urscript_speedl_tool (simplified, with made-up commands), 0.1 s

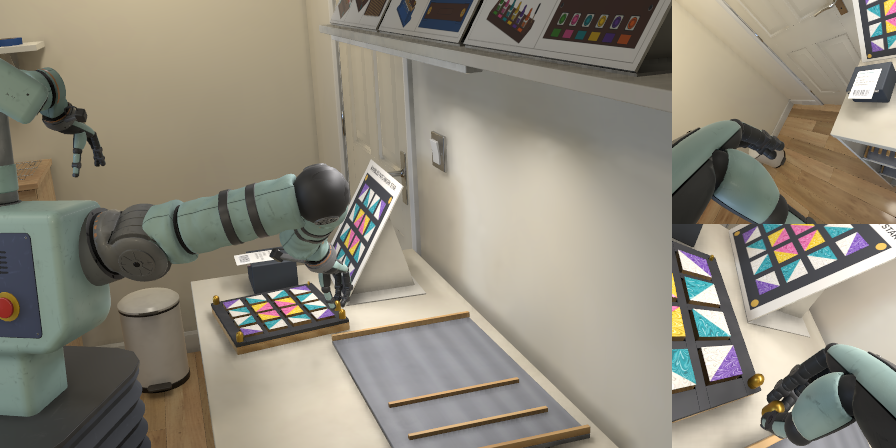R -49 638 1536, 0 100 0, 61 0 79, 8, tips 12 27 104, 18 48 106, 4 48 105. L -546 338 1644, 0 100 0, -24 0 -97, 81, tips 13 10 103, 18 -89 104, 3 -90 105. Base. Camera 717, -2 29 96, 100 8 0

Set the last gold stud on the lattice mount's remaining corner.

right: speedl(in_tool([0.233, 0.146, 0.009, 0.02, 0.01, 0.59]), a=5)
right: rq_move(255)
right: set_thumb([0.000, 0.000, 0.000])
right: set_index([0.000, 0.000, 0.000])
right: set_middle([0.000, 0.000, 0.000])
left: speedl(in_tool([0.000, 0.000, 0.000, 0.00, 0.00, 0.00]), a=5)
left: rq_move(0)
left: set_thumb([0.000, 0.000, 0.000])
left: set_index([0.000, 0.000, 0.000])
left: set_middle([0.000, 0.000, 0.000])
set_base([0.000, 0.000, 0.00])
